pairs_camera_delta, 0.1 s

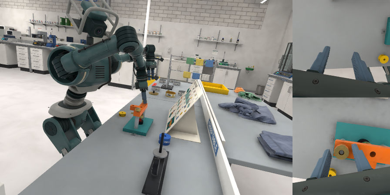R -11 16 1035, 10 95 30, 12 29 -95, 44. L 35 -142 1263, 4 98 20, -47 19 -86, 48. Base. Camera 448, 11 -95 -28

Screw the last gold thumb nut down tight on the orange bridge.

R: position x=+1 y=+1 z=+1 rotation rx=+1.3 ry=-21.8 rz=-2.9 | L: position x=+0 y=+0 z=+0
